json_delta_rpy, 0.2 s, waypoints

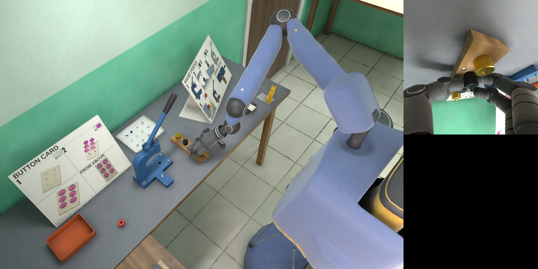R 658 152 34, 54 45 -71, -45 87 22, 19, tips 0 -23 157, 15 20 160, -15 16 158. Camera -38 702 1238, 47 -41 -78, -69 -73 -3

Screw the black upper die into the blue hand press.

{"arm": {"position": {"x": 0.2, "y": 0.1, "z": 1.6}, "grip": 0.01, "thumb": {"thumb_x": 0.0, "thumb_y": 10.2, "thumb_z": -5.0}, "index": {"index_x": 0.0, "index_y": -9.8, "index_z": -4.1}, "middle": {"middle_x": 0.0, "middle_y": -6.5, "middle_z": -2.4}}}
